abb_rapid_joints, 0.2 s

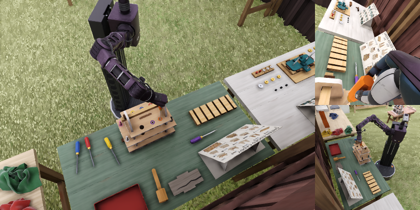R joints 9 125 -37 78 -11 56 127, 370 -525 409, 1 18 -98, 99 14 3, 11, tips 13 23 105, 13 56 106, 5 37 53, -9 36 47, -19 35 43. Torso joints 767. Base. Camera 442 -1047 1300, -8 49 -87, 98 19 1
MoveAbsJ [8.7,125.2,-37.2,77.6,-10.9,56.0,127.0], vmax, fine, tool0;
g_MoveTo 10.8;
Set_thumb [13.0,23.0,104.8];
Set_index [12.7,55.6,105.7];
Set_middle [5.4,37.4,52.8];
Set_ring [-9.0,36.2,47.0];
Set_little [-18.6,34.8,43.1];
Set_torso [766.9];
Set_base [0.0,0.0,0.0];

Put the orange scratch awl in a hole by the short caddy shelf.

MoveAbsJ [8.9,124.9,-37.7,78.3,-11.0,55.2,126.8], vmax, fine, tool0;
g_MoveTo 0.0;
Set_thumb [14.3,35.6,101.8];
Set_index [14.4,42.6,101.6];
Set_middle [5.3,37.4,53.3];
Set_ring [-9.1,36.4,46.7];
Set_little [-18.3,34.7,43.2];
Set_base [0.0,0.2,0.0];
